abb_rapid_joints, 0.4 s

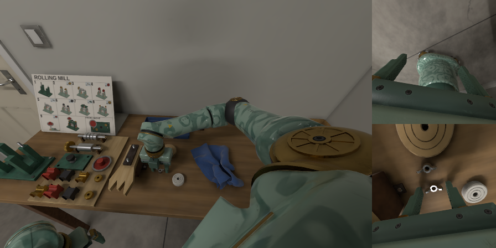R joints 65 47 -80 110 -146 102 -96, 422 -209 842, 0 0 -100, -80 -60 0, 48. L joints 13 -5 -16 105 56 -147 75, 391 128 779, 0 0 -100, 0 -100 0, 110. Torso joints 331. Base. Head -46 42. Camera 127 -60 1374, 52 -53 -67, -72 -70 0
T_ROB_R: MoveAbsJ [65.3,46.9,-80.2,109.9,-146.3,101.8,-96.5], vmax, fine, tool0;
T_ROB_R: g_MoveTo 48.4;
T_ROB_L: MoveAbsJ [12.9,-5.5,-16.4,105.4,55.8,-147.4,75.1], vmax, fine, tool0;
T_ROB_L: g_MoveTo 110.0;
Set_torso [330.9];
Set_base [0.0,0.0,0.0];
Set_head [-45.9,41.9];

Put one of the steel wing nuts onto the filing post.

T_ROB_R: MoveAbsJ [64.7,46.5,-80.7,109.5,-147.2,101.1,-96.0], vmax, fine, tool0;
